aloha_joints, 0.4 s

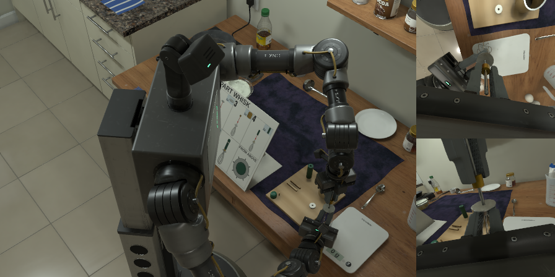R joints 22 24 -55 91 -16 13 -151, 493 36 159, 36 93 -2, 93 -36 -1, 13. L joints 99 3 -113 95 -66 7 117, 493 36 223, 0 -1 -100, 91 42 0, 16. Torso joints 821. Base. Camera 282 -963 1570, -11 66 -74, 99 13 -4
[1.737, 0.056, -1.979, 1.666, -1.151, 0.126, 2.037, 0.14, 0.389, 0.413, -0.959, 1.586, -0.271, 0.225, -2.629, 0.12, 0.821, 0.000, 0.000, 0.000]

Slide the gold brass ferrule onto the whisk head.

[1.695, 0.048, -1.997, 1.640, -1.135, 0.094, 2.021, 0.28, 0.389, 0.413, -0.959, 1.586, -0.271, 0.226, -2.629, 0.00, 0.821, 0.000, 0.000, 0.000]
